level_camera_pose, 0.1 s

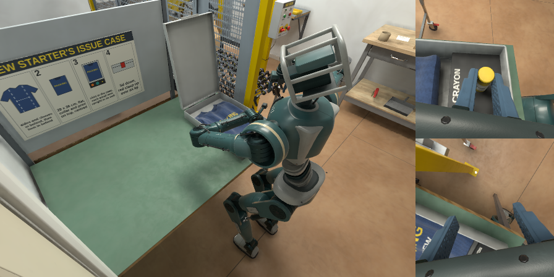R 438 719 1162, 2 99 14, 99 0 -12, 77. L 368 837 963, 63 66 40, 54 0 -84, 21. Base. Camera 907, 1 70 71, 100 -2 0
R609680541502599514599500488077 L592709491563566540554500416021 B500500500

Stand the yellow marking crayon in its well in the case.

L592710491563566541554500416015
